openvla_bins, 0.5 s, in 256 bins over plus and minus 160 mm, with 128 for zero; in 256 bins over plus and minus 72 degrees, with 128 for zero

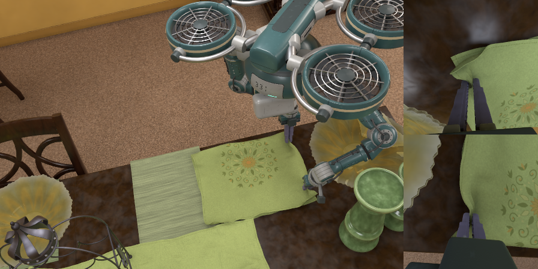R 371 21 1748, 10 79 61, -98 19 -10, 5. L 415 208 1607, -1 35 94, -99 13 -6, 9. Camera 1510, -12 -58 -80

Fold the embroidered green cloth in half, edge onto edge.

124 107 98 128 128 128 14 124 107 98 128 128 128 15
